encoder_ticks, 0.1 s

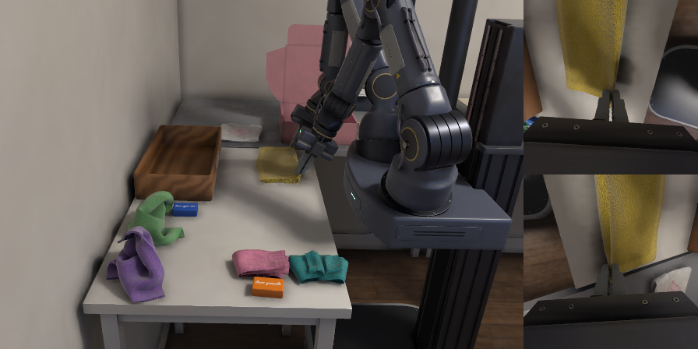R joints 17 22 -34 144 -48 -23 -89, 289 -350 799, 42 -1 -91, 91 -1 42, 4. L joints -75 61 -11 112 -53 26 26, 291 -138 800, 42 0 -91, -91 1 -42, 4. Torso joints 481. Base. Camera 440 1113 1371, -3 -91 -42, -100 2 3
2243,2297,1662,3691,1498,1789,1037,4,1192,2745,1925,3320,1440,2345,2346,4,481,0,0,2048

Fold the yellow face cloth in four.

2253,2304,1656,3696,1495,1773,1028,0,1182,2749,1923,3324,1440,2341,2356,0,481,0,0,2048
